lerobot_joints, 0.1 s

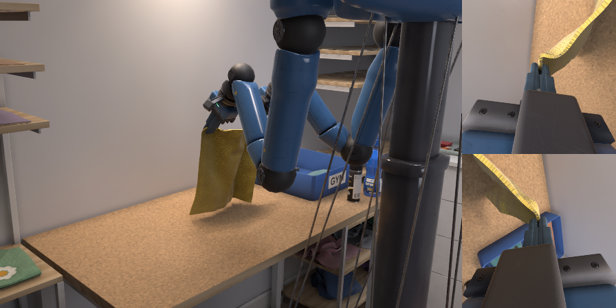R joints -22 6 135 -14 -105 -76, 499 -101 305, 62 0 -79, 79 -1 62, 3. L joints -20 7 135 -13 -105 -78, 502 110 306, 62 0 -79, -79 1 -62, 4. Torso joints 706. Base. Camera -602 1085 615, 69 -67 -26, -69 -72 1
{"right_j1.pos": -22.2, "right_j2.pos": 6.5, "right_j3.pos": 135.3, "right_j4.pos": -14.1, "right_j5.pos": -105.2, "right_j6.pos": -75.6, "right_grip.pos": 3, "left_j1.pos": -20.4, "left_j2.pos": 6.7, "left_j3.pos": 135.5, "left_j4.pos": -12.8, "left_j5.pos": -105.4, "left_j6.pos": -78.0, "left_grip.pos": 5, "t1.pos": 706.0, "forward.pos": 0.0, "left.pos": 0.0, "turn_left.pos": 0.0}

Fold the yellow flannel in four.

{"right_j1.pos": -22.2, "right_j2.pos": 6.4, "right_j3.pos": 135.3, "right_j4.pos": -14.1, "right_j5.pos": -105.1, "right_j6.pos": -75.6, "right_grip.pos": 0, "left_j1.pos": -20.4, "left_j2.pos": 6.6, "left_j3.pos": 135.5, "left_j4.pos": -12.8, "left_j5.pos": -105.4, "left_j6.pos": -78.0, "left_grip.pos": 7, "t1.pos": 706.0, "forward.pos": 0.1, "left.pos": 0.0, "turn_left.pos": 0.0}
